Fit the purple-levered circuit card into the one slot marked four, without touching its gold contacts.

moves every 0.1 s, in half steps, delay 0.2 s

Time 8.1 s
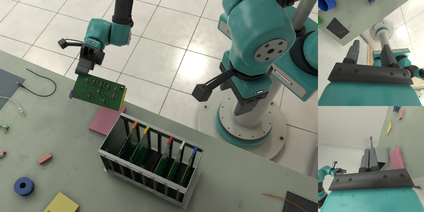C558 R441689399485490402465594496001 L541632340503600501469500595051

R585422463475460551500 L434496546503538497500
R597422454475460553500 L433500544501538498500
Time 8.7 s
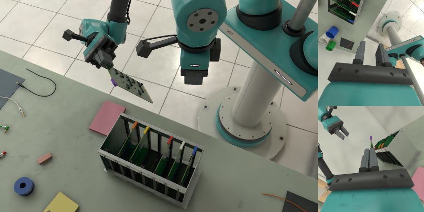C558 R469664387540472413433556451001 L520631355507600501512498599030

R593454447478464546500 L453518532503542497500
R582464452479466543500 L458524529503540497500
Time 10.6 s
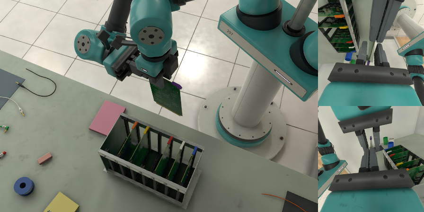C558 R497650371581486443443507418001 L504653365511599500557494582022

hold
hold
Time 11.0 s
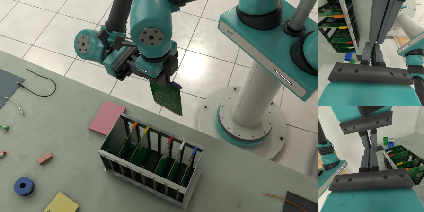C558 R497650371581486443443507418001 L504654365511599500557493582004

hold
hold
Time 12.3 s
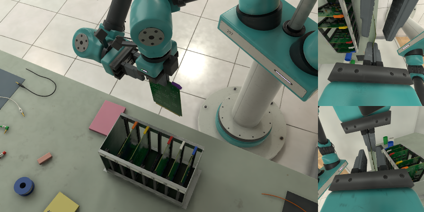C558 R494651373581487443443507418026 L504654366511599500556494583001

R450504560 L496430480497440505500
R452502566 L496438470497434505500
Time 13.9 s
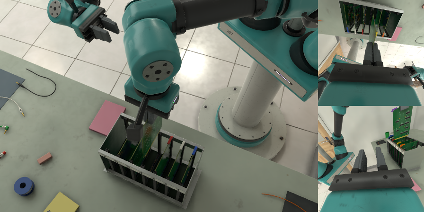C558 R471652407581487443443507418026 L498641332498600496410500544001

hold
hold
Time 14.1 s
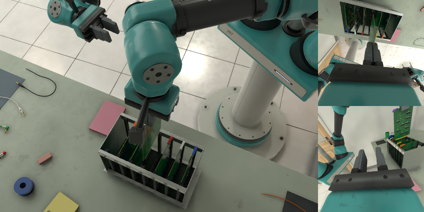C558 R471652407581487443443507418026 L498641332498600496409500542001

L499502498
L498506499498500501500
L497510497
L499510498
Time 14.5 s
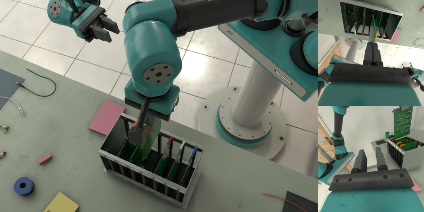C558 R471652407581487443443507418026 L498642332498600496409500542001

L499512496498500501500
L499510498
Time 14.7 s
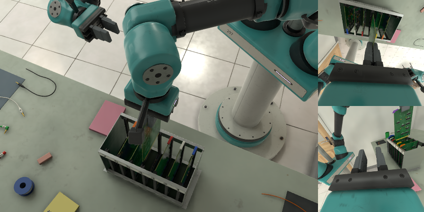C558 R471652407581487443443507418026 L498642331497600495409500542001

L500510500
L500510500
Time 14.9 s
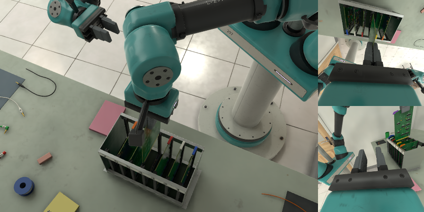C558 R471652407581487443443507418026 L498644331497600494409500542001

L500512500
L500512500
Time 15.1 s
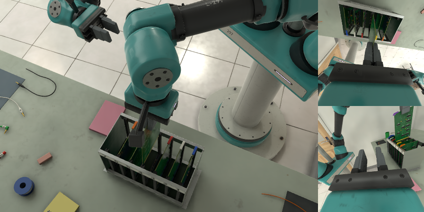C558 R471652407581487443443507418026 L498645331497600494409500542001

L501508502
L501506504
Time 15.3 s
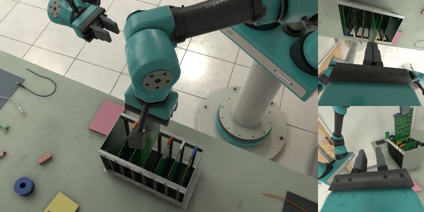C558 R471652407581487443443507418026 L498646331497600494409500542001

L501508502502500499500
L499510498
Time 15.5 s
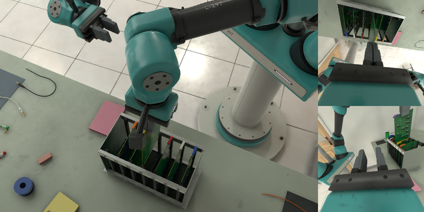C558 R471652407581487443443507418026 L498647331497600494409500542001

L499510496503500497500
L499508496503500497500
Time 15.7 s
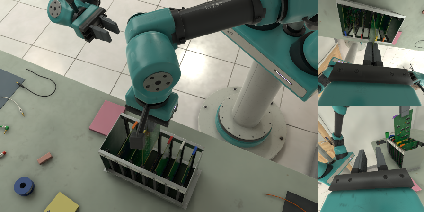C558 R471652407581487443443507418026 L498648331497600494409500542001

L497512497503500497500
L497510497504500499500
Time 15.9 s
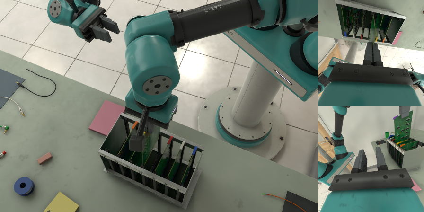C558 R471652407581487443443507418026 L498649331498600495409500542001

L499512496504500499500
L499510496
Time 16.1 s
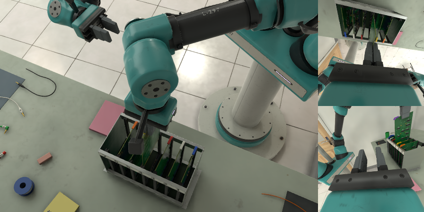C558 R471652407581487443443507418026 L498650330498600496409500542001

L499506498501500498500
L499500498
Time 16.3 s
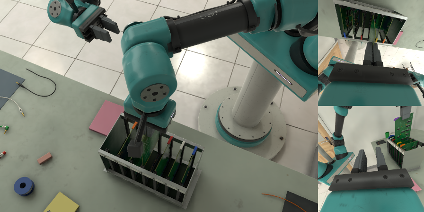C558 R471652407581487443443507418026 L497652330499600498409500542001

hold
hold
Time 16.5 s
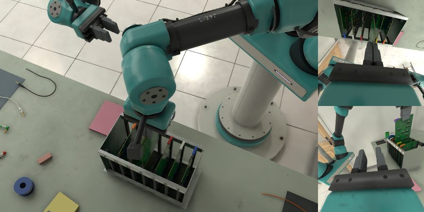C558 R471652407581487443443507418026 L497652330499600498409500542001

L499516498
L499532496502500499500
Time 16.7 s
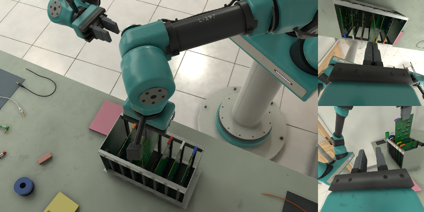C558 R471652407581487443443507418026 L497652330500600499409500542001

L499548496
L499556498
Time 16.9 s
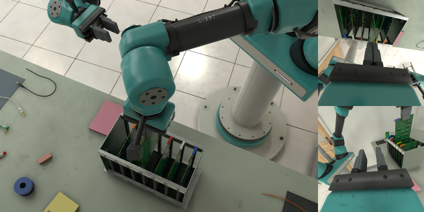C558 R471652407581487443443507418026 L497653330500600499409500542001

L500564500
L500566500
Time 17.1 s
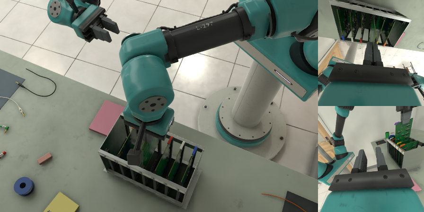C558 R471652407581487443443507418026 L497658329500600500409500542001

L500564500
L500560500
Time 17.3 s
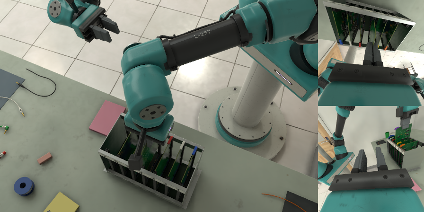C558 R471652407581487443443507418026 L497665329500600500409500542001

L500550500
L500540500
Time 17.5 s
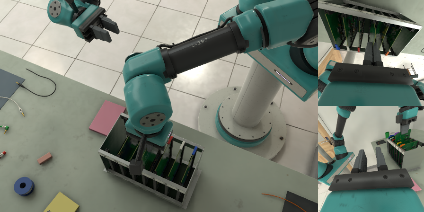C558 R471652407581487443443507418026 L497672329500600500409500542001

L500526500
L500520500
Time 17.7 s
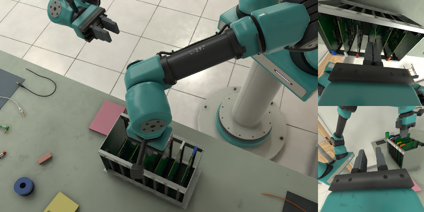C558 R471652407581487443443507418026 L497678329500600500409500542001

L499510498
L499508498
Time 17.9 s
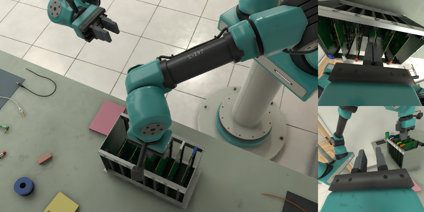C558 R471652407581487443443507418026 L497682329500600500409500542001

hold
hold
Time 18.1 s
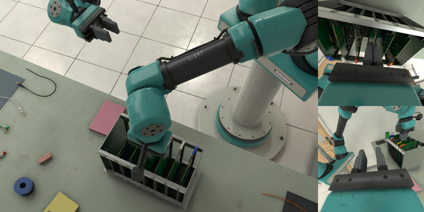C558 R471652407581487443443507418026 L497682329500600500409500542001

L500504500
L500502500500500500512
L500500500
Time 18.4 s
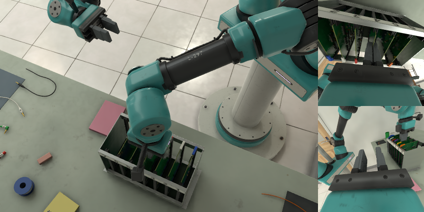C558 R471652407581487443443507418026 L497682329500600499409500542001

hold
hold
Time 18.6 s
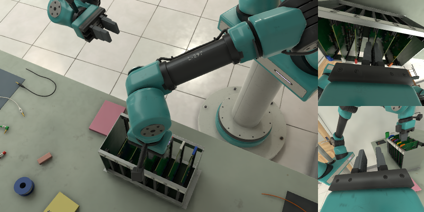C558 R471652407581487443443507418026 L497683329500600500409500542009

L500498500
L500488500
L500476500
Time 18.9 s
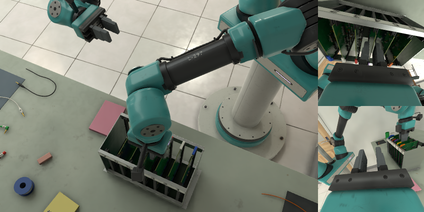C558 R471652407581487443443507418026 L497683329500600499409500542013

L500470500500496500500
L500474500500490500500
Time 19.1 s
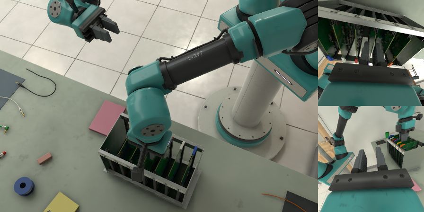C558 R471652407581487443443507418026 L497682329500600499409500542013

L500484500500470500500
L500494500500450500487
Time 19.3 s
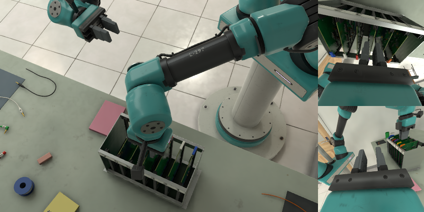C558 R471652407581487443443507418026 L497678329500600499409500541013

L502502499500440500500
L502508499500442500500
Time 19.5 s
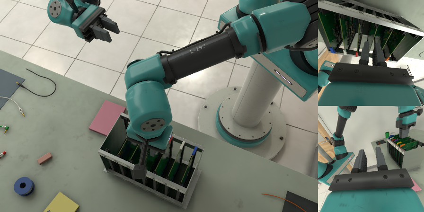C558 R471652407581487443443507418026 L497676329500600499405500532013

L499514498500462500500
L500520500500482500500
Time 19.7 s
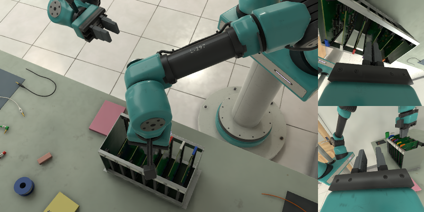C558 R471652407581487443443507418026 L497676329500600499400500510000

L500526500
L500530500
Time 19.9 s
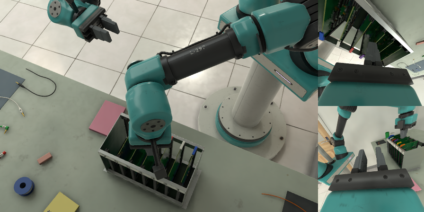C558 R471652407581487443443507418026 L497678329500600499400500493000

L500538500502500499500
L502542499
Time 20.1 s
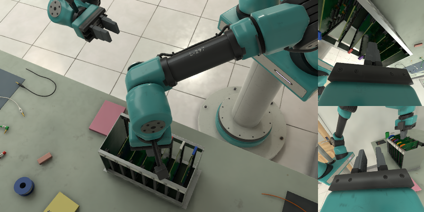C558 R471652407581487443443507418026 L497679329500600499400500491000

L502538499
hold
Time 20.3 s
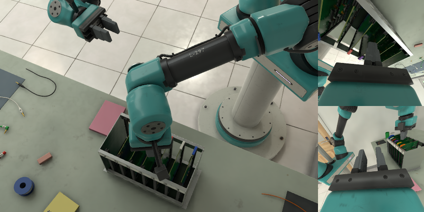C558 R471652407581487443443507418026 L497680329499600500400499491000

hold
L500498500
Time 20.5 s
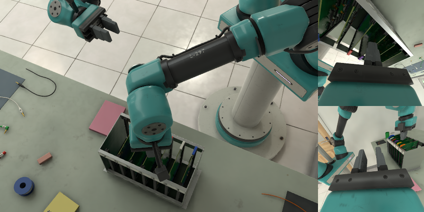C558 R471652407581487443443507418026 L497680329499600500400499491000

L502460501500500500500
L507420504
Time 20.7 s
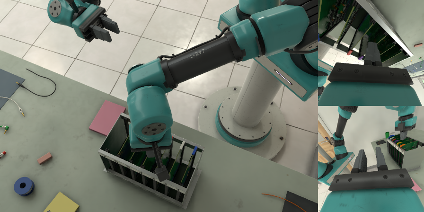C558 R471652407581487443443507418026 L497680329499600500400499490000

L517406510498500501540
L535414521500500500540
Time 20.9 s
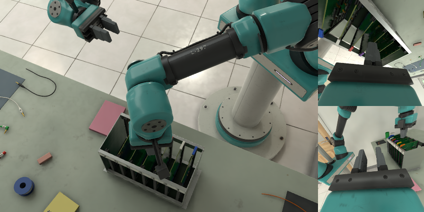C558 R471652407581487443443507418026 L498674329499600500400499490000

L552432531500500500540
L552452531500500500540
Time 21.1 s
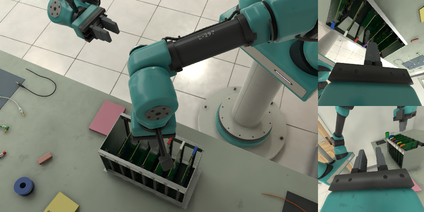C558 R471652407581487443443507418026 L500664331499600499400499490000

L540472524500500500540
L522488512500500500540
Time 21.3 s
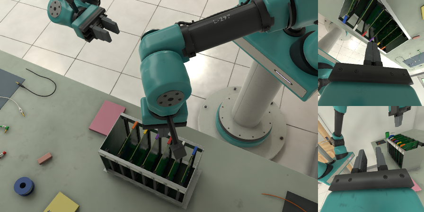C558 R471652407581487443443507418026 L506657334499600499400499490004

L508494506500500500540
L500500500501500498534
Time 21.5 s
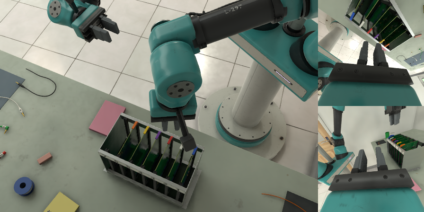C558 R471652407581487443443507418026 L510655336498600499400498490022

hold
L500502500500500500500
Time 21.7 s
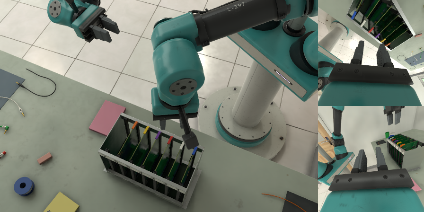C558 R471652407581487443443507418026 L510655337499600499400499490040

hold
hold
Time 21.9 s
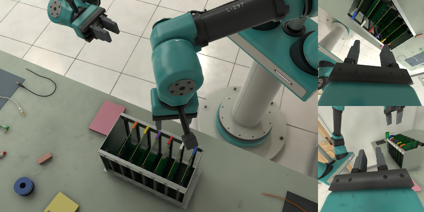C558 R471652407581487443443507418026 L510655337499600500400499490058

hold
hold
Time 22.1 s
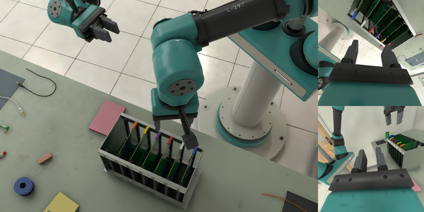C558 R471652407581487443443507418026 L510655337499600500400499490060

hold
hold
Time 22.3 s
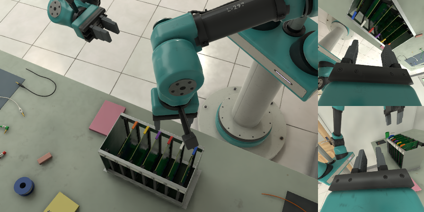C558 R471652407581487443443507418026 L510655337499600500400499490060

hold
hold
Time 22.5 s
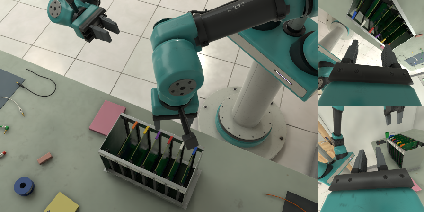C558 R471652407581487443443507418026 L510655337499600500400499490060

hold
hold
